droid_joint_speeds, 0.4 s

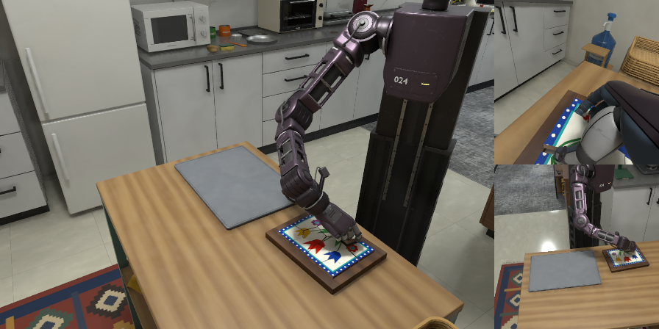R joints 39 26 -56 71 94 -70 -40, 421 -10 46, -48 15 -87, 30 95 0, 30, tips 12 10 104, 12 67 106, 6 38 53, -8 35 47, -18 35 43. Torso joints 776. Base. Camera 1174 198 683, -71 -49 -50, -56 83 -2

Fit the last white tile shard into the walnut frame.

[-0.03, -0.01, 0.01, -0.04, 0.00, 0.04, -0.04, 0.81, 0.000, 0.000, 0.000, 0.000, 0.000, 0.000, 0.000, 0.000, 0.000, 0.000, 0.000, 0.000, 0.000, 0.000, 0.000, 0.000, 0.000, 0.000, 0.000]
